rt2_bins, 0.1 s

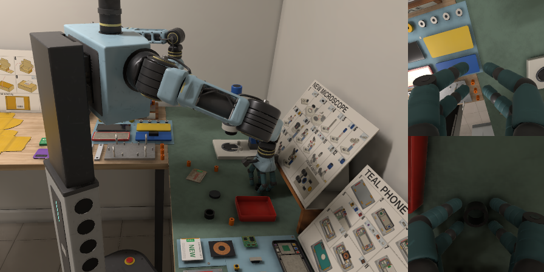R 471 -300 816, 0 0 -100, 25 97 0, 36, tips 19 -26 131, 19 26 131, -19 26 131, -19 -26 131. L 434 240 1028, 0 0 -100, 71 -71 0, 18, tips 18 17 131, 19 -17 131, -19 -17 131, -19 17 131. Base. Camera -352 -959 1530, 56 69 -46, 79 -60 7

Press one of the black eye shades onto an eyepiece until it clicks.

0 128 128 128 128 128 128 191 128 130 128 128 126 128 128 126 128 128 130 128 128 128 128 128 128 128 214 128 128 128 128 128 128 128 128 128 128 128 128 128 128 128
